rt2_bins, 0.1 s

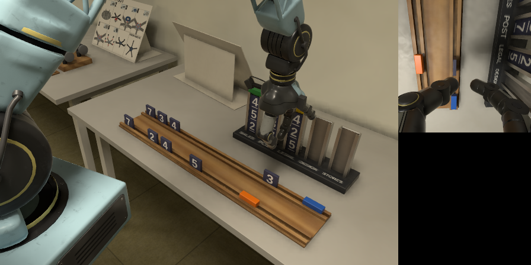R 629 -254 167, 11 -3 -99, 94 -31 11, 18, tips 0 -22 175, 30 123 159, 0 19 177, -30 124 157. Camera -118 -383 678, 74 36 -56, 43 -90 0

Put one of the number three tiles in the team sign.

0 125 127 113 128 128 128 219 128 128 128 128 129 127 128 128 128 128 128 128
